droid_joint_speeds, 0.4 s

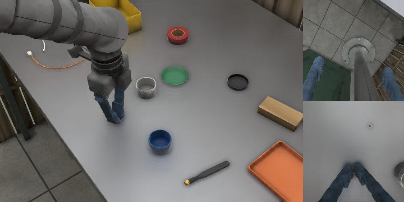R joints 110 -21 147 78 36 59 57, 615 -252 17, 0 0 -100, 96 -27 0, 3. L joints 113 19 -84 117 -101 112 -141, 341 1 284, 0 0 -100, -39 -92 0, 124. Camera 44 -453 713, 66 13 -74, 16 -99 -3

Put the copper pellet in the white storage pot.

[0.12, -0.02, -0.04, 0.03, -0.07, 0.15, -0.05, 0.96, 0.00, 0.00, 0.00, 0.00, 0.00, 0.00, 0.00, 0.00]
